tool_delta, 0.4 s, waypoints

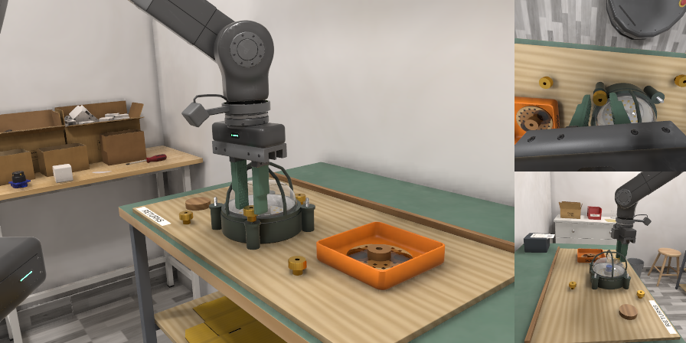R -20 218 678, 0 100 0, -70 0 72, 31. Camera 298, -1 24 97, 100 5 0

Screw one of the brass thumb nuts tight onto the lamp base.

R500500488500500393500
